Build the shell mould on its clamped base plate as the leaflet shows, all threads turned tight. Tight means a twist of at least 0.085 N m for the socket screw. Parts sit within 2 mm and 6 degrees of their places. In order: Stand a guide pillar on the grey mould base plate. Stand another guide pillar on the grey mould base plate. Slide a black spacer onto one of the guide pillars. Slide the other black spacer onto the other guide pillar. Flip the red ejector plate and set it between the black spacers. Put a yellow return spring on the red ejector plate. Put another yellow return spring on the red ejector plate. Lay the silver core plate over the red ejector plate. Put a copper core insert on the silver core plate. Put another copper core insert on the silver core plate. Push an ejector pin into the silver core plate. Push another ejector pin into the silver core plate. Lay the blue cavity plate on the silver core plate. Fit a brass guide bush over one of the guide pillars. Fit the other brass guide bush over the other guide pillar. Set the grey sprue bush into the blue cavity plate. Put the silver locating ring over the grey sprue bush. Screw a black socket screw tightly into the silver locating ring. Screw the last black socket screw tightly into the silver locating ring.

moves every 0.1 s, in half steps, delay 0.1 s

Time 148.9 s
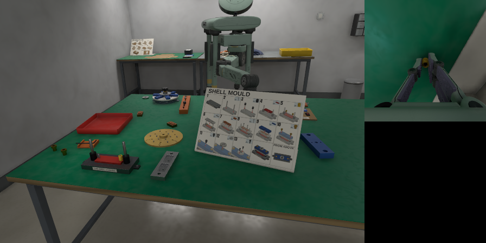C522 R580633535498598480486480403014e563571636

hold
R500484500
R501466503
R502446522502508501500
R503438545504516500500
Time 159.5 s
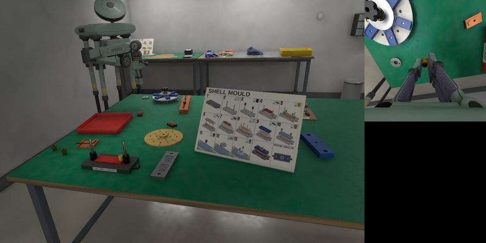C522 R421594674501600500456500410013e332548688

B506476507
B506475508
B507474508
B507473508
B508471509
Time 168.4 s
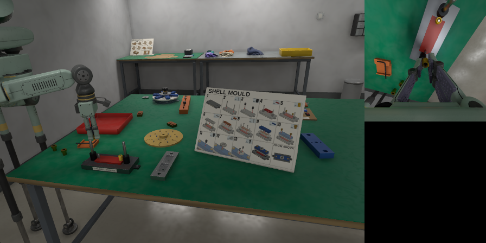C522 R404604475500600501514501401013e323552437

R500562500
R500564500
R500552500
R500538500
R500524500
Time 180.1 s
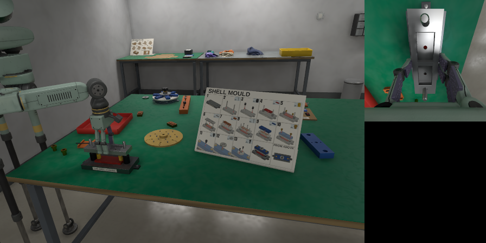C522 R417617472500600501476501403057e333558438

R499518502
R499508502
hold
hold
R500498500
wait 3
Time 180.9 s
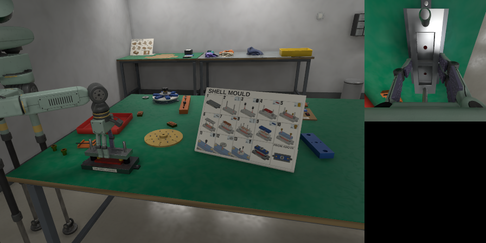C522 R417620472500600501476501403057e333560438

R500502500500500500512
hold
R500502500
R500502500
hold
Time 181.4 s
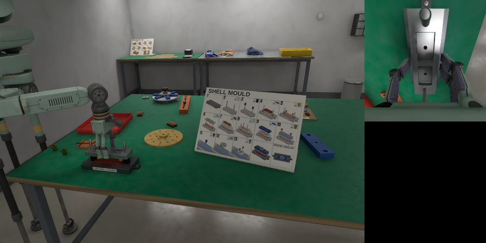C522 R417620472500600501476501403070e333560438

hold
R500494500
R500478500
R500464513500496500500
R500458546500488500500
R504466582500476500500
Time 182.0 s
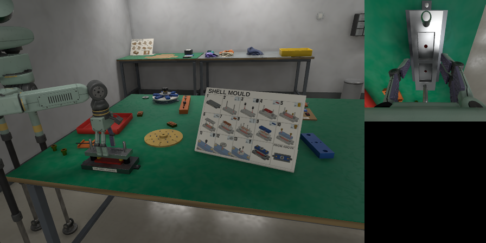C522 R417616473500600501477501403070e333558438

R506480608500466500500
R506496624500460500500
R506504628500454500500
R505508630500448500500
R505510625502446501500
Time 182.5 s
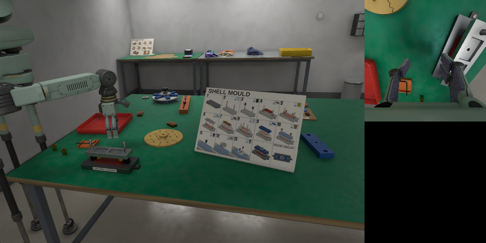C522 R418612502500600500510500401070e348554445

R507510631502442501500e586514555
R508510629500440500500e588516565
R507510631501436498500
R505512630501436498500
R506510628501438498500
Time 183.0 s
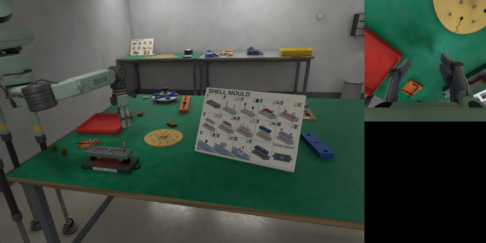C522 R420614537500600500561500421070e372557461

R507510631500438500500
R507510631502442501500
R505510630503444499500
R506510624501448498500
R508510625501454498500
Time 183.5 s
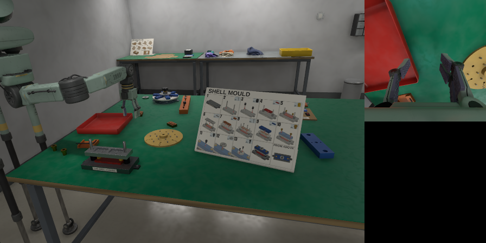C522 R422617573499600500594501466070e391558488

R506510628501460498500
R506510616501468498500
R506510603501476498500
R507508592503484499500
R507506581503490499500
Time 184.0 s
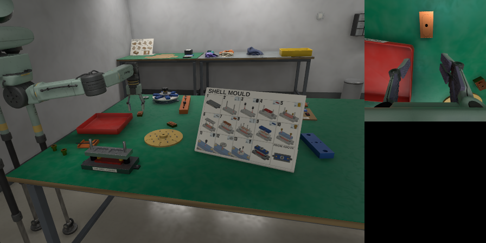C522 R424620605500600499600500501070e398560519

R504504564
R504504548
R504504534
R503502524
hold
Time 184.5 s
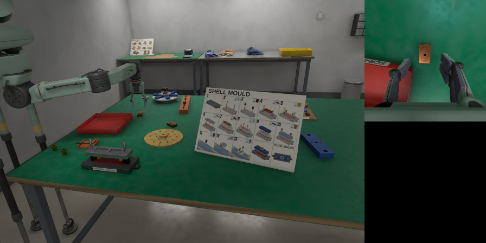C522 R425621621500600500600500506070e398562535

hold
hold
hold
hold
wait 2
R499520497500504500479
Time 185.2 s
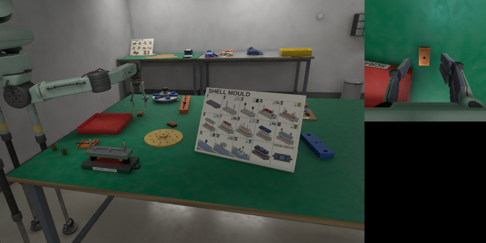C522 R425621623500600500600500505070e398562536

R497538496500508500500
R497546496
R499538497
R498526499
R500512500
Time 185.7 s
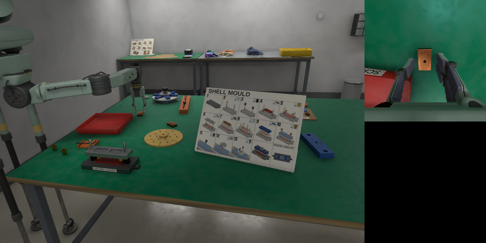C522 R425630622500600500600500502049e398566535

hold
R500500500
R500500500500500500460
R500500500500500500460
R500500500500500500460
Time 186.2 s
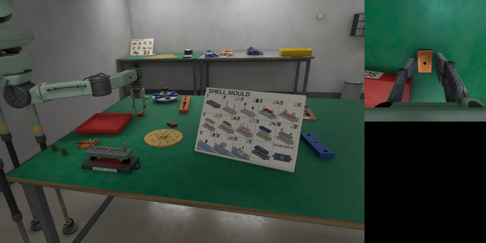C522 R425631622500600500600500502045e398566535

R500500500500500500460
R500500500500500500465
hold
hold
hold
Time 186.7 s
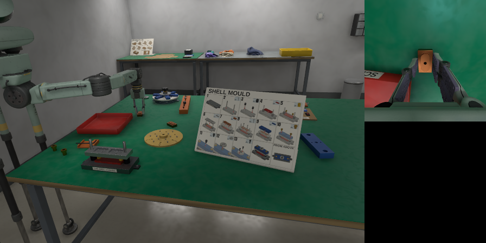C522 R425631622500600500600500502033e398567535

R500482500
R500462496
R500442470500494500500e503478474
R499436438500488500500
R501444405500480500500
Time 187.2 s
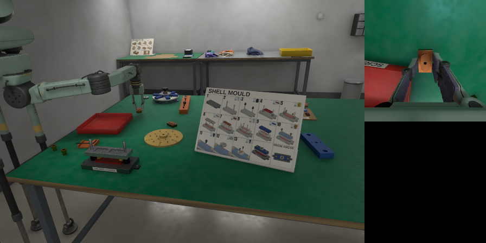C522 R425623618500600500600500505033e398563533

R500456382500474500500
R496470371499470502500
R497476369497466501500
R499478370497462501500
R498480368499458502500
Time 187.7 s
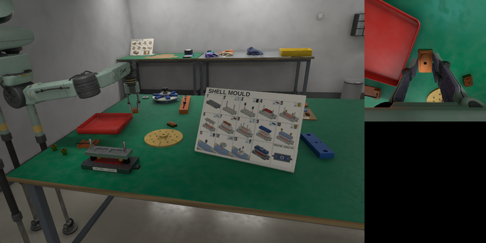C522 R424613585501600500595499531033e395558503

R498480365499456502500
R498482365499456502500e448506395
R499482370499456502500e445514404
R499482370497456501500
R500482368497456501500
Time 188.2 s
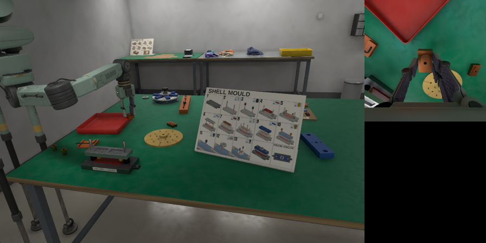C522 R423608549501600500574499567033e382559473

R498482368499458502500e423486420
R499482366499458502500e417474426
R497480369498462499500e420486437
R498480372498466499500e424486448
R499482370499468502500e423470457
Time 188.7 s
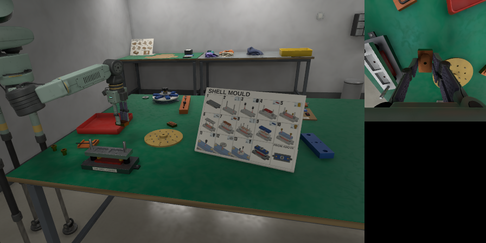C522 R422603513501600500544500590033e361557452

R499482379499474502500e434476467
R500482386498480499500
R497486403498486499500
R498488415498492499500
R500490428500496500500
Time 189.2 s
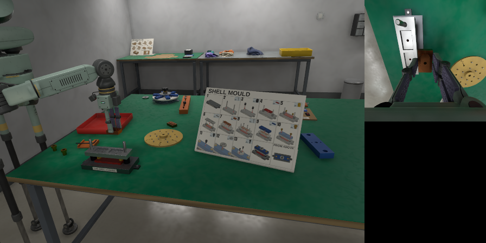C522 R422599483500600500525500597033e343554443

R501492444
R500494462
R499494472
R499496486
hold
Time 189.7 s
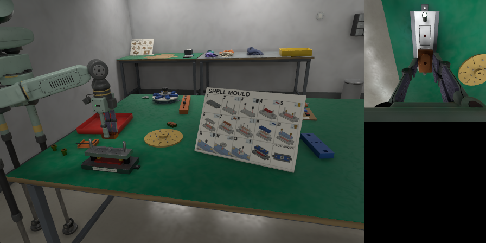C522 R422598470500600500524500597033e338554441

hold
hold
hold
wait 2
R504510500496500500500
R510526498490498497500
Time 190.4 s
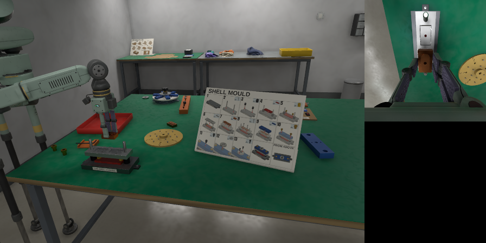C522 R422598470500600500524500597033e338554440

R516542500487498495500
R517552498484500496500
R512548499
R507536499496500498500
R503518499
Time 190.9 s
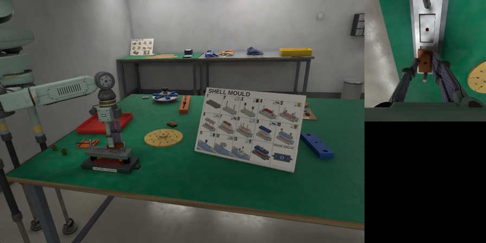C522 R425610470503599489524510597033e341557441

hold
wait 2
R500500500
R500502500
R499504502
R499506502
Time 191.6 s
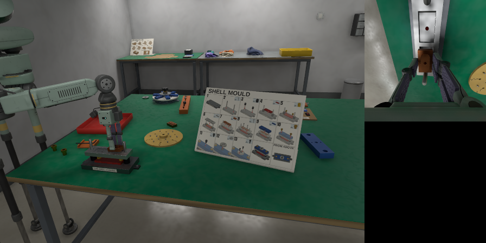C522 R425612470503599489524510597033e341558441

R499504502
R497500505
R495498504504500502500
R497500501508500502500
R501502498512500504500
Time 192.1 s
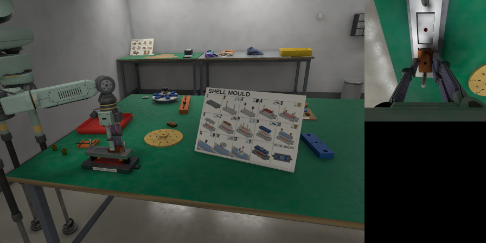C522 R425613471503599490524509597033e341559441

R501502498513498505500
R502504496510500503500
R502506496
R502506496
R502506496
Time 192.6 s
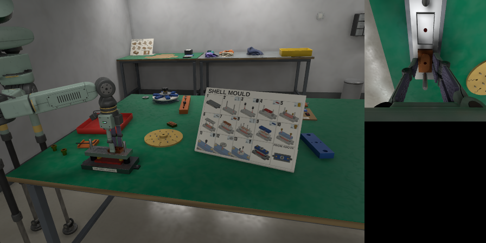C522 R425615470500600499523501597033e340562440

R501506498
hold
hold
R500502500500500500512
hold
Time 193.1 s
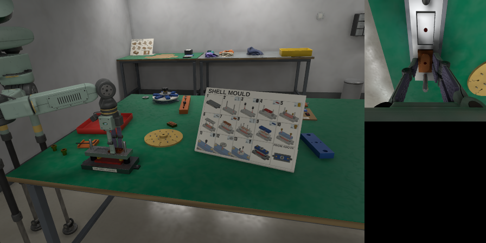C522 R425616470500600499524501597033e340562440

hold
hold
hold
hold
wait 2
R500490500
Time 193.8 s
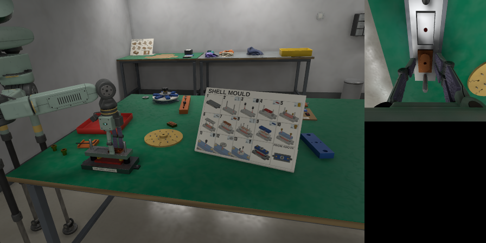C522 R425616470500600499524501597045e340563440

R502476501
R506464519500504500524
R513460548500508500500
R527468576500512500500
R541486597500516500500
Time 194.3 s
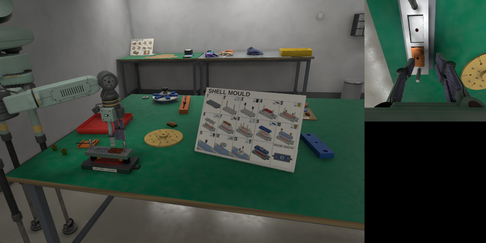C522 R428608476500600499528501596052e343559442

R551502609500520500500
R555512609500524500500
R557516610501526498500
R560518609501526498500
R560518605501526498500
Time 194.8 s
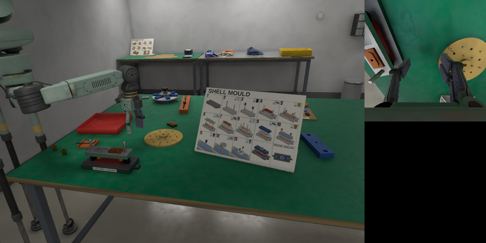C522 R442610506500600499547501588069e365557455

R559518606501526498500
R557518605501526498500
R560520609501526498500
R560520605501524498500
R559520606501522498500
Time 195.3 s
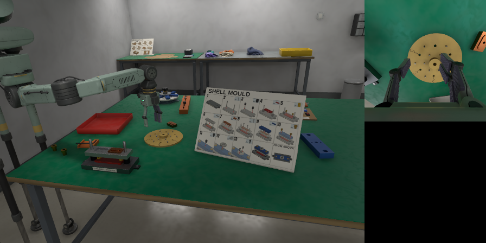C522 R459615535499600499568501574069e385558478

R556518598501518498500
R552518594501514498500
R546516579501510498500
R540512569501508498500
R534512559
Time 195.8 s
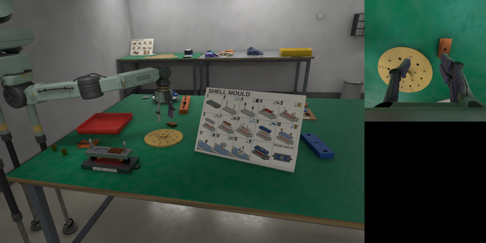C522 R472620560499600500577501563069e397562508

R529510547
R523508537
R518506526499500497500
R510504515
hold
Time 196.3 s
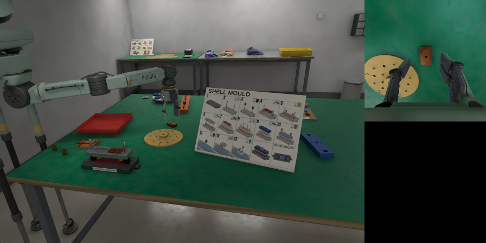C522 R479622571499600499578501562069e399564529

R502500501501500498500
hold
hold
hold
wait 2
R498518499500500500480
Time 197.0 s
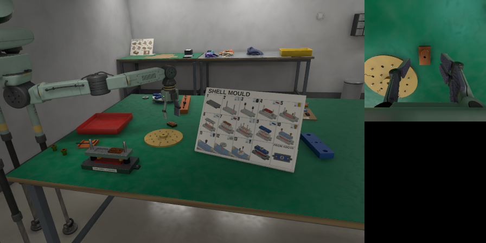C522 R479622571500600500578500562069e399564530

R498536499500498500500
R498544499
R500538500
R500524500
R500512500
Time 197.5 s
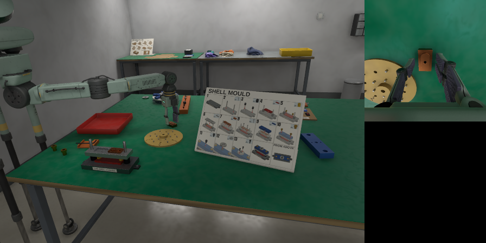C522 R479631571500600500578500563049e399568529

hold
hold
R500500500500500500460
R500500500500500500460
R500500500500500500460
R500500500500500500460
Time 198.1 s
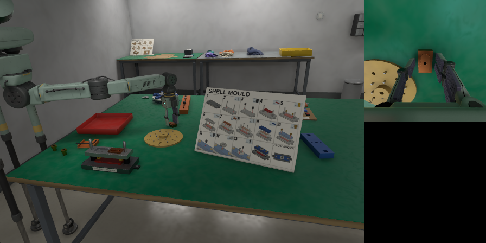C522 R479632571500600500578500563044e399569529

R500500500500500500463
hold
hold
hold
hold
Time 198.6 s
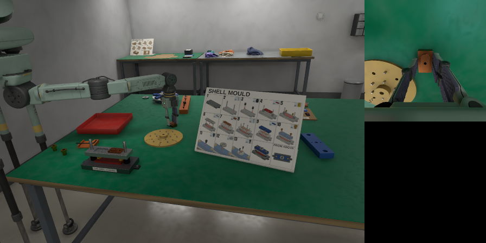C522 R479632571500600500578500563033e399569529

hold
R500482500
R497462496
R483442477500496500500
R465432452500492500500
R446438423502488501500
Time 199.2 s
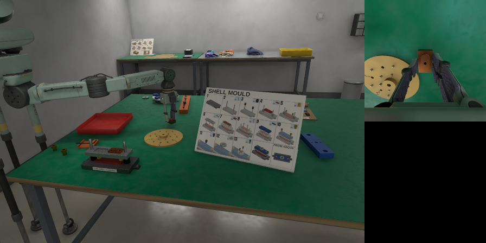C522 R476623568500600499576500565033e399565524

R430454406501482503500
R422464395501478503500e459484353
R421466397501476503500
R420470396499476502500
R421472394499474502500
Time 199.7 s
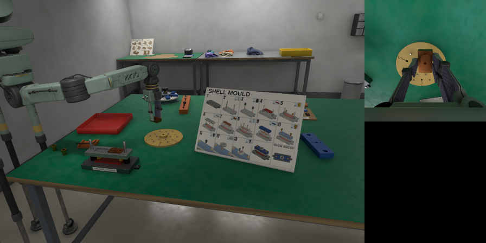C522 R457612542501600500563499577033e390558487

R422472395499472502500
R421472394498472504500
R419472393499474502500
R420474396501476503500
R421474397501476503500
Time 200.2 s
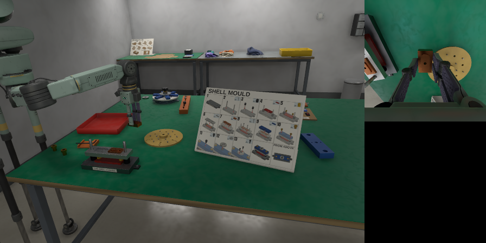C522 R436605514501600500543500590033e369555459

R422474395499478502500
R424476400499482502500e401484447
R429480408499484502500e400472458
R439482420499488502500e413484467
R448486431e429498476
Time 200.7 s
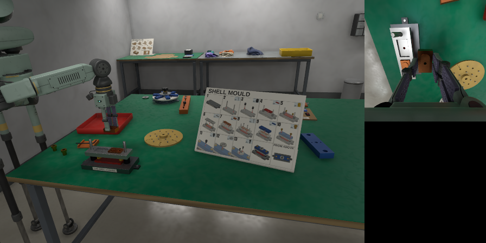C522 R416599488501600499526500596033e341552442

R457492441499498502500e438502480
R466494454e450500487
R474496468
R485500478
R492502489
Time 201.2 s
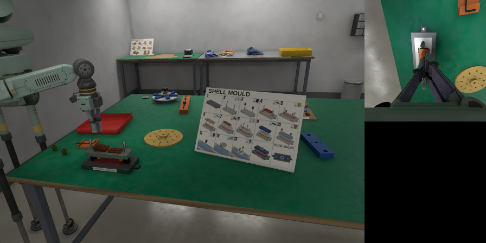C522 R406597476500600499525501597000e326552438

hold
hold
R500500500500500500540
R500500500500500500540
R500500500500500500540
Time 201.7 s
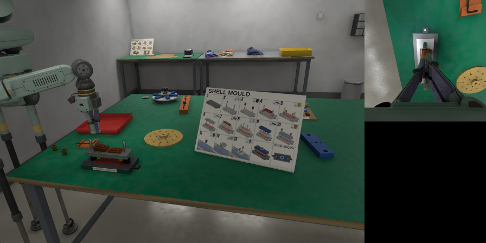C522 R405598475500600499525501597000e325552437

R500500500500500500540
R500500500500500500540
R500500500500500500539
hold
hold
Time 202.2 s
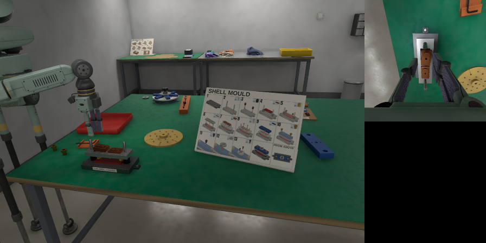C522 R405598475500600499525501597040e325552437

hold
hold
hold
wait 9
R507514499500506500493
R516530500500512500500
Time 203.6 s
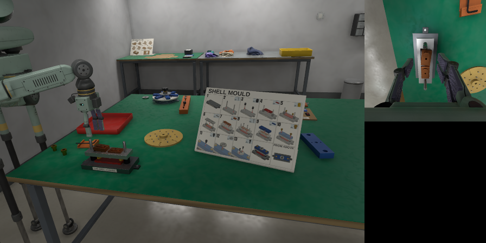C522 R405598475500600499525501597056e325552437

R519550499501512498500
R517560498501512498500
R510556498
R504540500
R502524501500500500500
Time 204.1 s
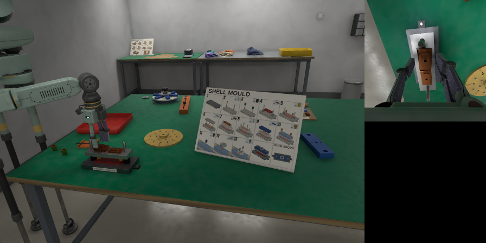C522 R409611474500600500534500594049e327558437

R500510500
hold
R500500500
R500500500500500500460
R500500500500500500460
R500500500500500500460
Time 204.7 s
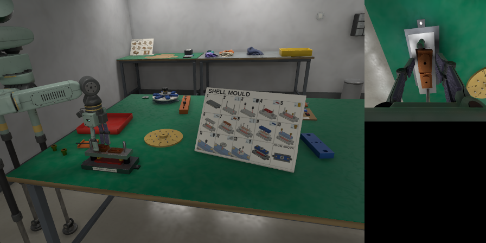C522 R409614475500600500534500594049e327559437

R500500500500500500460
R500500500500500500462
hold
hold
hold
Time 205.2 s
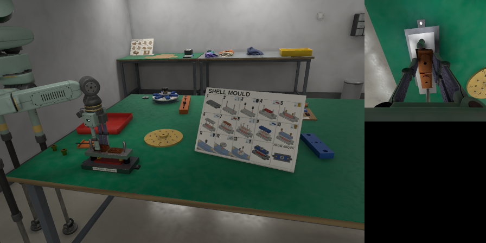C522 R409614474500600500534500594033e327559437

hold
hold
R500492500494492499500
R499486497488486496500
R499488497487486495500
R499496497488488496500
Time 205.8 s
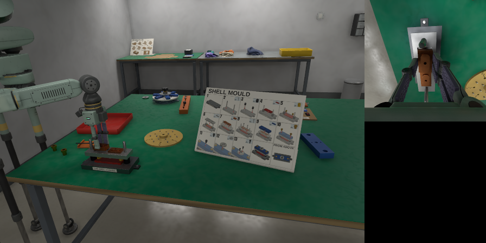C522 R409612474502600494528505596033e327558437

R500498500
R500496500498498499500
hold
hold
R500500500
R500502500
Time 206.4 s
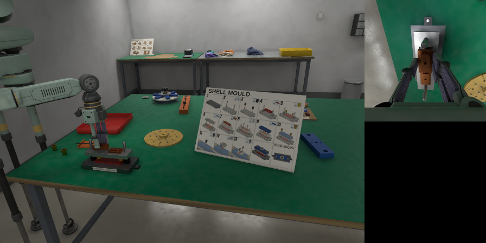C522 R409612474504599490524509597033e327556437

R498506499
R498506499
R500504500
R498500504
R496500507502500501500
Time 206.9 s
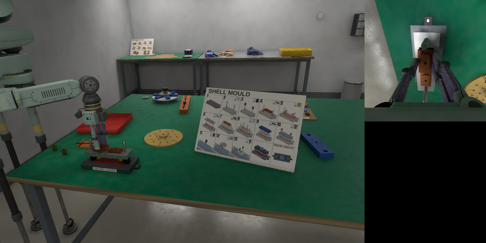C522 R409613474504599490524509597033e327557437

R497500505506498501500
R500502500510498503500
R501502498513500505500
R501504498513500505500
R501504498
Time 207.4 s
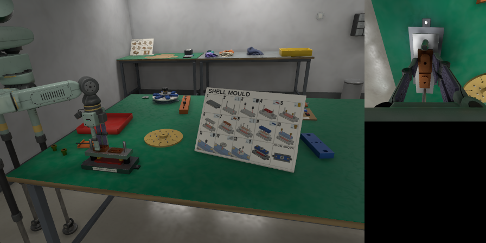C522 R409614474501600497523503597033e327559437

R501506498
R501506498
R501508498500502500500
hold
hold
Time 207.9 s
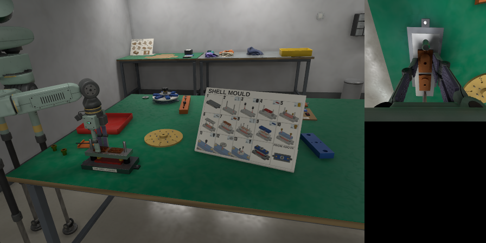C522 R409616474500600500523500597033e327561436

R500502500500500500512
hold
hold
hold
hold
